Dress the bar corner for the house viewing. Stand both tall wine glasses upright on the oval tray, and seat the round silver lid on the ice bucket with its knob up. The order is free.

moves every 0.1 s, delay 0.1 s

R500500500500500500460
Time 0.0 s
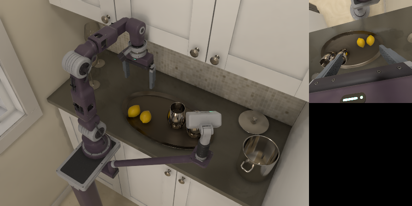C550 R479726469500600500414500552110e433664427

R504504497502501499460
R511511493504504497460
R521520488507507495500
R531528485510509493460
R540531484512511491477
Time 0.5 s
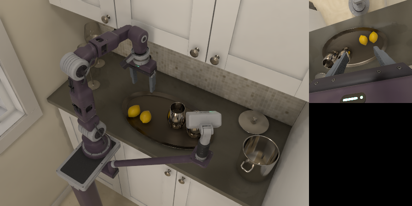C550 R485732465504600507418500557070e432664425

R546531485511512490500
R551529487510512490500
R554528490509512490500
R556525494508511491500
R558524496507511491500
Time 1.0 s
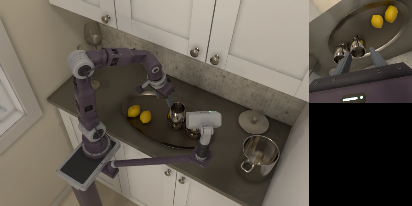C550 R509747459522595522431499572055e436664427

R559521498506511491500
R559520500505510491500
R560519503504510492500
R560519504504509492500
R560518506504509492500
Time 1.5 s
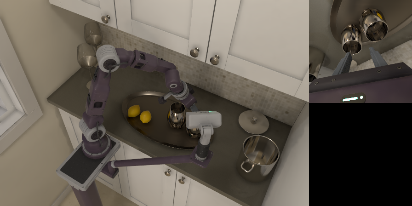C550 R539757459537589526444499583055e456669439

R560518507504509493500
R559517508504508493500
R560517508503508493500
R559517509503508492500
R559518510503508492500
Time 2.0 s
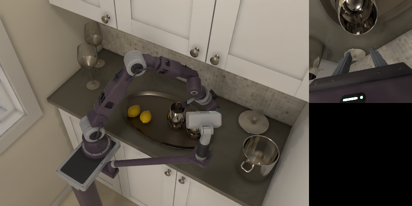C550 R568766462550583524457500590055e478681447

R558518510503507492500
R558519509503507492500
R556519508503506492500
R552519508503506492500
R542516507503505493500
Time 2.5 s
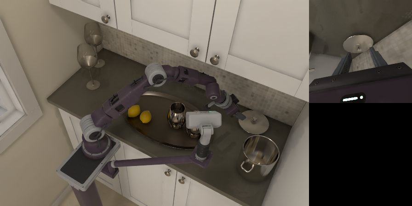C550 R596776466562576521467500595055e496700453

R531512506502504494500
R519507504
hold
R502500501
hold
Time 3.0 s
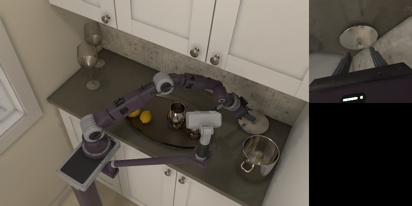C550 R607780468567572520472500596055e504714455

R501500500500500499500
hold
hold
R507508503501500499500
R515517505501500498500
R521524506501500498500
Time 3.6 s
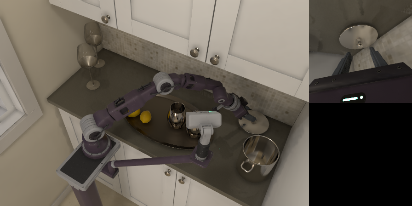C550 R609782469568570520472500596055e506719455

R521524506
R518522506500500499500
R513517504
R508510502
hold
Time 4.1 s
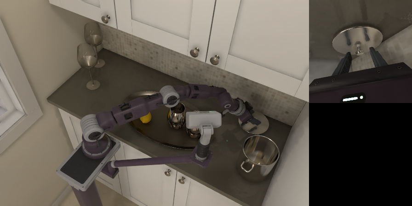C550 R617792471569570520472500596055e511735454

hold
hold
R500500501500500499460
R500500501500500499460
R500500500500500500460
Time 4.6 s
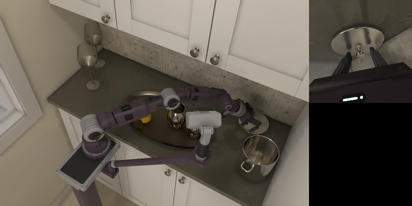C550 R618793472570569520472500596055e511737454

hold
R500500499500500500462
hold
R500498500
R499490500
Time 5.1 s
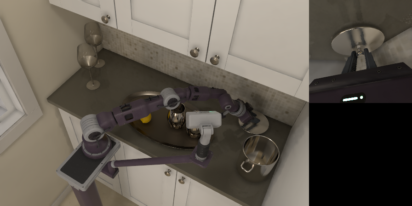C550 R618793472570569520472500596023e511736454

R497481499
R495478499
R495480499
R497487499
hold
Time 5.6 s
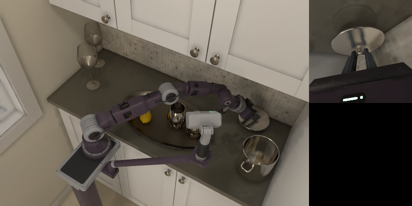C550 R616785471570569520472500596023e509729455

hold
R500500500
hold
R498495498
R496487494
R493476490500502500500
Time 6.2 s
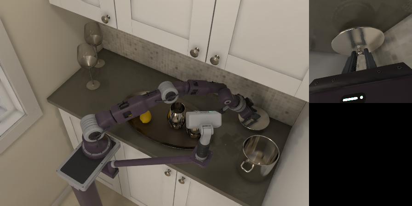C550 R616783471570569520472500596023e509727455

R490465485
R488458481500503501500
R487454477500504501500
R488453475500505500500
R488454472500506500500
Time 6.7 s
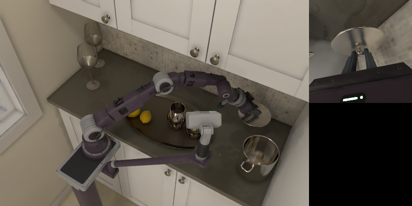C550 R610762460571569517477500597023e502708451

R490460467500508500500
R491468460500510500500
R491479453500512500500
R490490448500512500500
R488497449499512500500
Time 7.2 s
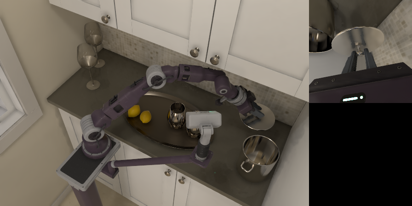C550 R605748443572569506492499600023e496698448

R487497454499510500500
R487496462500508501500
R490496472500506501500
R493497484
R497499493499502500500
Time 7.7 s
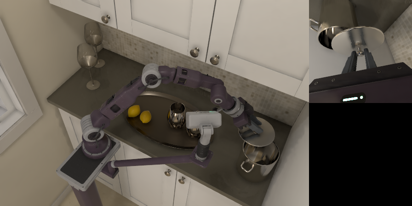C550 R599747423572569496506500600023e492692443

hold
hold
R500500500
R500500498
R503502489500501500500
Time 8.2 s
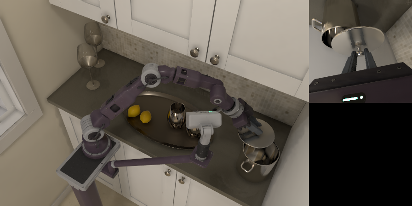C550 R599747422572569495507500600023e492692443

R508504479500502500500
R511510470500503500500
R511515468500503499500
R508517476
R504516488e508509496
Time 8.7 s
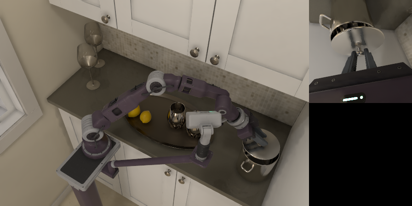C550 R603751411572569492511500599023e497696437

R501514496
R500512499
R499508500
hold
hold
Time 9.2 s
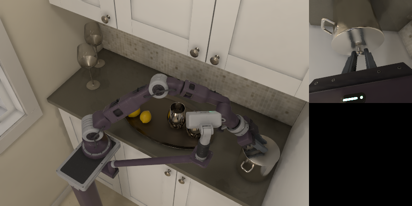C550 R604757409573568492511500599023e499698436

R500502500501501501532
hold
hold
hold
hold
R500500500500500500500
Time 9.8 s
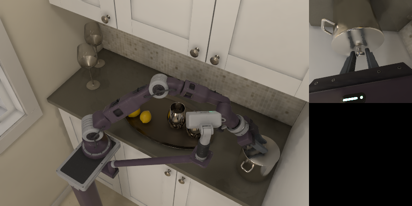C550 R604757409572569491512500599040e500699436

hold
hold
R492493501500500500540
R484486502500500500540
R475480504500499500533
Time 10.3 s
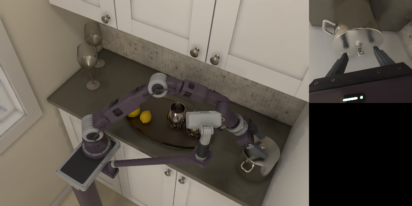C550 R602756409572569491512500599087e499698436

R470477506
R462477514500495501500
R457481523500491502500
R453486532500487502500
R452491536500484502500
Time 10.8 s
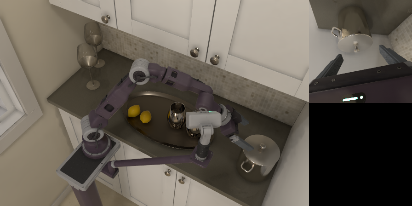C550 R584745416572569498503500600109e483682438

R452494538500483502500
R452496539500483503500
R451498541500482503500
R452499541500482503500
R452499540500482502500
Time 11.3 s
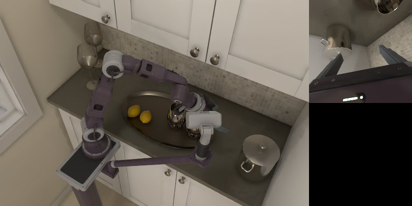C550 R560743435569571518475501597109e462670433

R452499540500481502500
R451500540500481502500
R451500541500481502500
R451500540500481502500
R451500539500481502500
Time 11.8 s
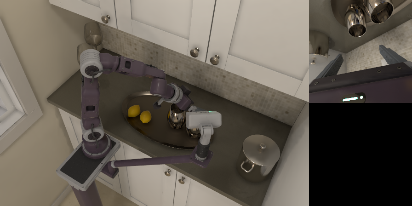C550 R536742455559572537447501585109e444665429

R450500540500481501500
R449500539500482501500
R449500539501482501500
R449500538501481501500
R448500537501480501500
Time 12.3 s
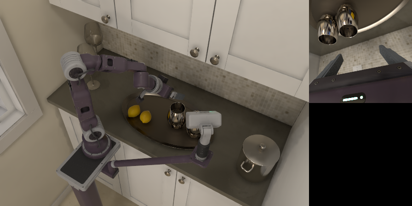C550 R512742474545572553424500565109e431664425

R447499537500480500500
R446499536501481500500
R446499534501481501500
R445499533501480501500
R445499533501480500500
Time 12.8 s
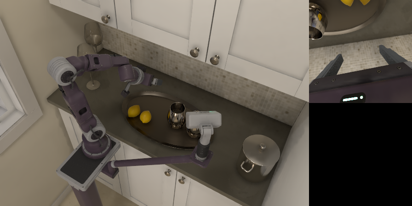C550 R486742491526572564407500537109e423665420

R444498532502480500500
R444498531502480501500
R443498530502480501500
R443497529502480501500
R442497528502480501500
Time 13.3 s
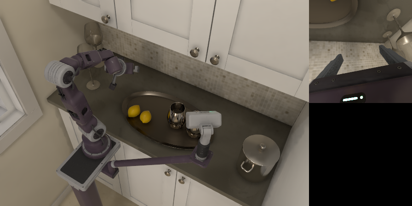C550 R458742506504570571400501505109e421665417

R442497527502479501500
R442497527502479501500
R442497526503479501500
R445497524503481502500
R450497520502483502500
